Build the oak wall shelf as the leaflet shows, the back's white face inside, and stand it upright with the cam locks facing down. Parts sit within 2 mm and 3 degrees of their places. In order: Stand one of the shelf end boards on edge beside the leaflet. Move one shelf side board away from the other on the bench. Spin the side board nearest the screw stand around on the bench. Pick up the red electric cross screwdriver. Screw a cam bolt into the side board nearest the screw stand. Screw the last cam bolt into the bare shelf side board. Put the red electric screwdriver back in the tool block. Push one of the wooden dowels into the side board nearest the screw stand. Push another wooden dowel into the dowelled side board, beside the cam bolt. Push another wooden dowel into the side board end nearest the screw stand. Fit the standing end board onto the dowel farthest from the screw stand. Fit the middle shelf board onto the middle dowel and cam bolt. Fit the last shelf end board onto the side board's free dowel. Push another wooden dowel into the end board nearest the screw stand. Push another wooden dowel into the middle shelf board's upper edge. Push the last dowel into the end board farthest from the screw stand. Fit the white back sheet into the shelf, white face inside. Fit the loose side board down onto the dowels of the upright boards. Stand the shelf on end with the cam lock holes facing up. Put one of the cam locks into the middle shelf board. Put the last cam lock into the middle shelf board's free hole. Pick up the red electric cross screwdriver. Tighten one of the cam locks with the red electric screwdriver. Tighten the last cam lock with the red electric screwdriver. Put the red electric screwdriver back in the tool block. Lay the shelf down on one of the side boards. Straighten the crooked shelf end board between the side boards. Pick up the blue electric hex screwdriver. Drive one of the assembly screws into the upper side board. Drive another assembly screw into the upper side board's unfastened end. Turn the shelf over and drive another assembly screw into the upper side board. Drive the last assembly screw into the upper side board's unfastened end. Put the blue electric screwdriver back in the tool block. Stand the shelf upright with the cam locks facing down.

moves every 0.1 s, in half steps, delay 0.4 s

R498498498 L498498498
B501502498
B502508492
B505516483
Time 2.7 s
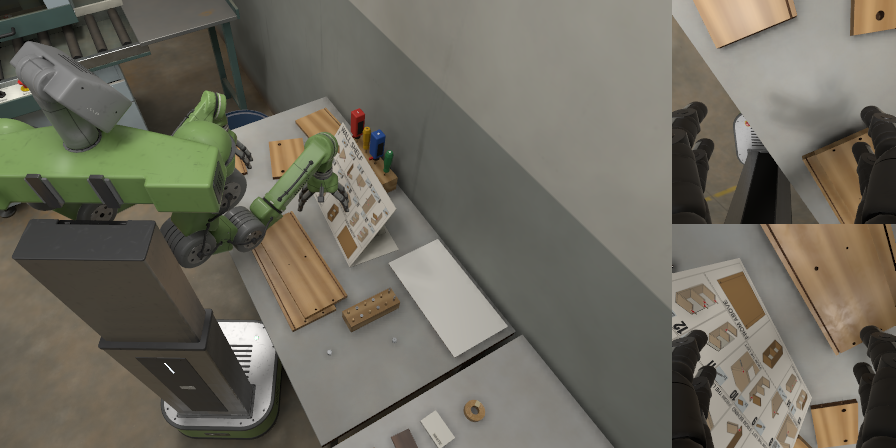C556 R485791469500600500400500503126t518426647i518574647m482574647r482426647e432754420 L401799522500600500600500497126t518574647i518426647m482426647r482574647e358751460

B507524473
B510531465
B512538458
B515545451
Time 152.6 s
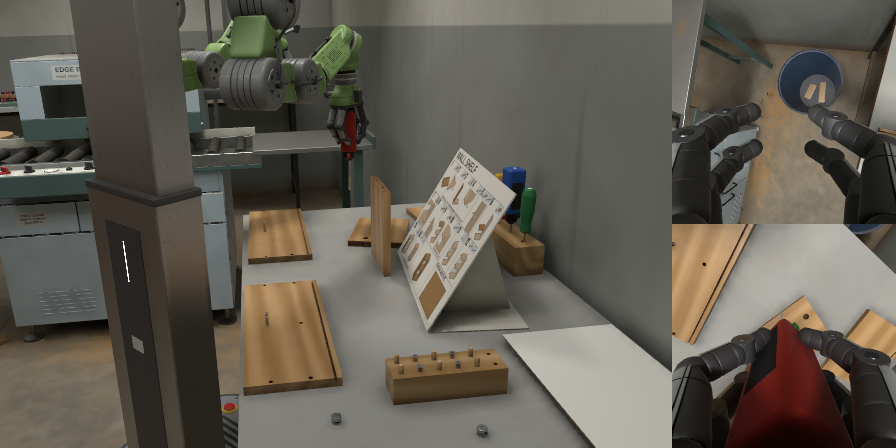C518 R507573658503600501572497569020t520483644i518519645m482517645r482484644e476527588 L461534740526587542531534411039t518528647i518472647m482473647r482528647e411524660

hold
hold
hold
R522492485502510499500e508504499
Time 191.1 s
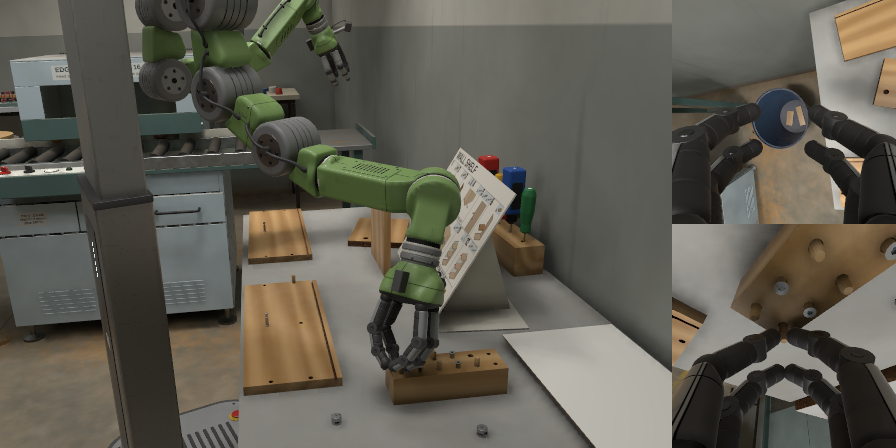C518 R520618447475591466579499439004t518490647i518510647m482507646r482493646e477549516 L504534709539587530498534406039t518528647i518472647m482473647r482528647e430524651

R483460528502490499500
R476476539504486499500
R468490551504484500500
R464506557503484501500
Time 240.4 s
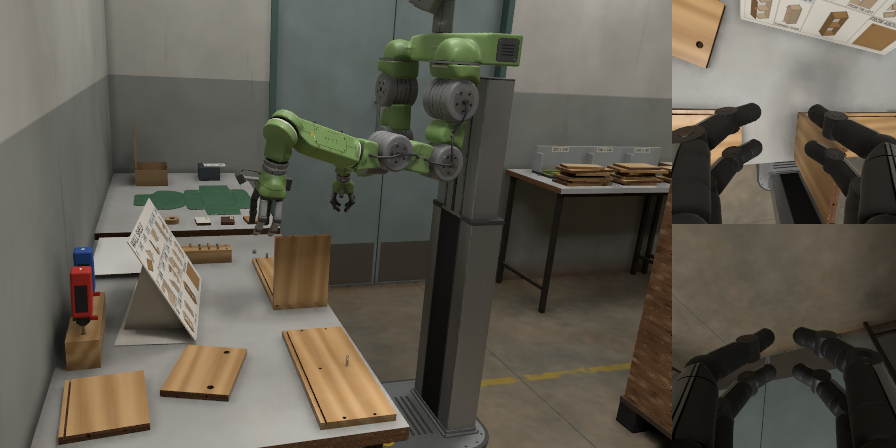C516 R515653874504591542400501507015t518485647i518516647m482515647r482485647e540584776 L459599601481597516469478593039t519528646i518472646m482472646r482528647e537552628

B543555499
B542553499
B539549499
R502500502 B537546499
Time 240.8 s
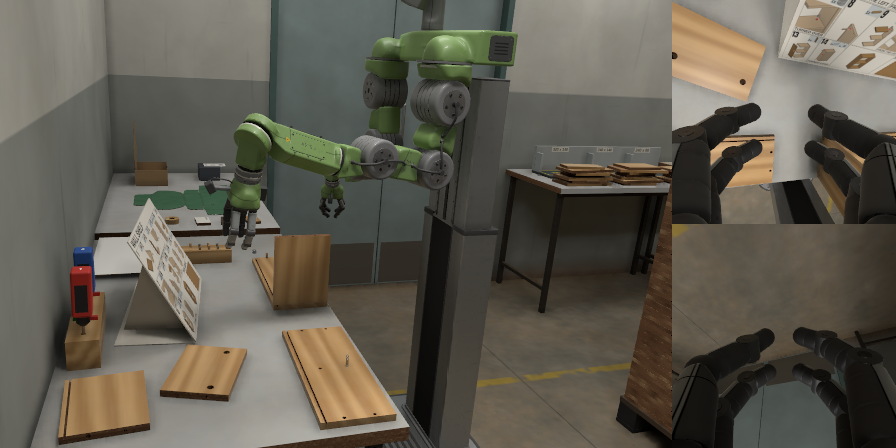C516 R504653846504591542400501507015t518485647i518516647m482515647r482485647e528584748 L447599573481597516469478593039t519528646i518472646m482472646r482528647e525552600

B534542499
B530537500
B525532500
B520526500
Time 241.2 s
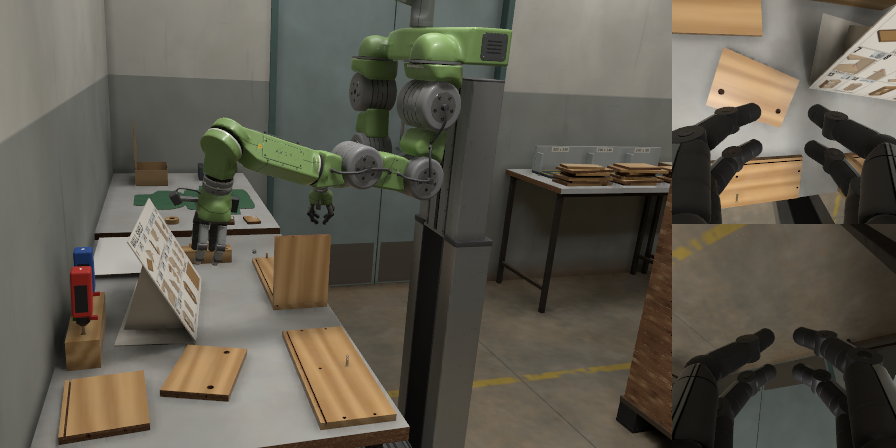C516 R493653819504591542400501507015t518485647i518516647m482515647r482485647e517584722 L436599546481597516469478593039t519528646i518472646m482472646r482528647e514552573

B515520499
B510513500
B505506500
hold
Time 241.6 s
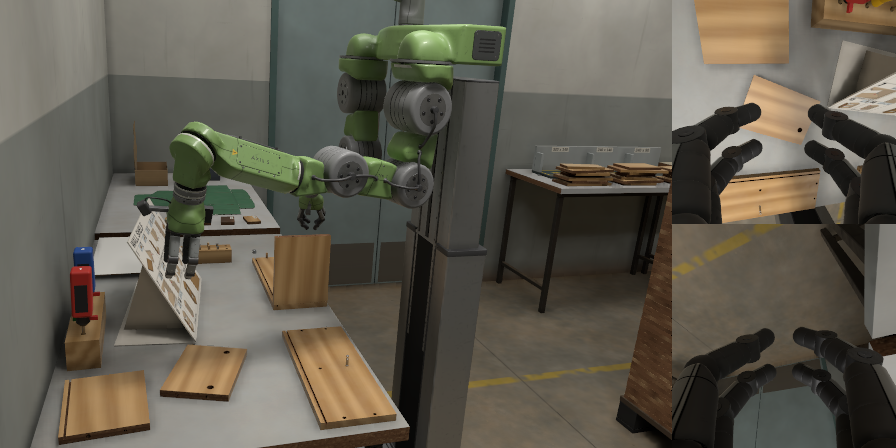C516 R485653799504591542400501507015t518485647i518516647m482515647r482485647e509584702 L427599527481597517470478593039t519528646i518472646m482472646r482528647e506552554

hold
hold
hold
hold
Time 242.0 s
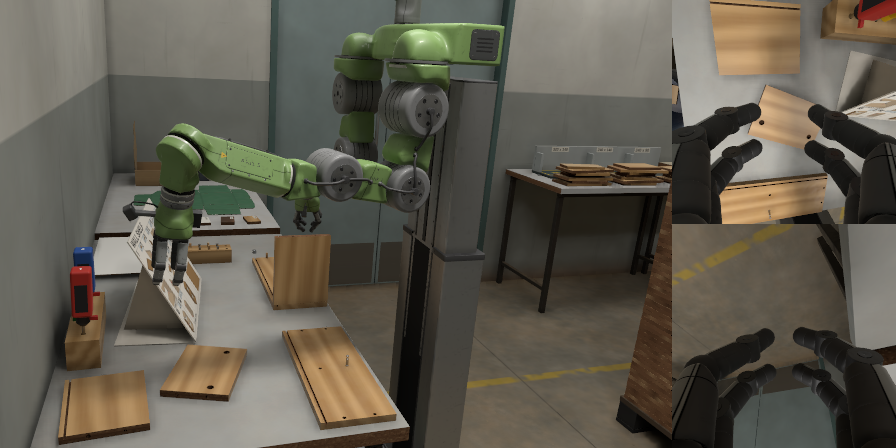C516 R482653792504591542400501507015t518485647i518516647m482515647r482485647e506584695 L424599519481597517470478593039t519528646i518472646m482472646r482528647e503552547

hold
hold
L504498499
hold
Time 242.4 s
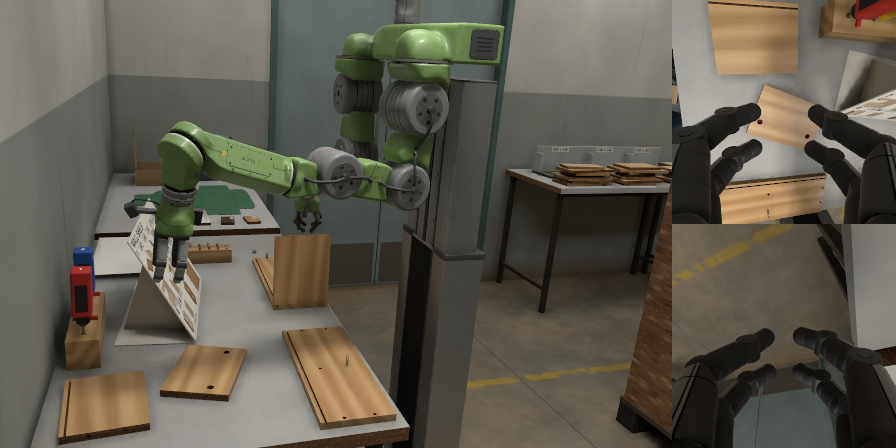C516 R482653793504591541400501507015t518485647i518516647m482515647r482485647e506584695 L424598521481597516470479593039t519528646i518472646m482472646r482528647e503552547

Rt500502500i500498500m500499500r500501500
R492498493498492500500t500506500i500494500m500495500r500505500 L504516497505496503500
R478496482494482501500 L503538495511488506500
R469494478490478502500t500502499i500497499m500498499r500503499 L505546493513486505500
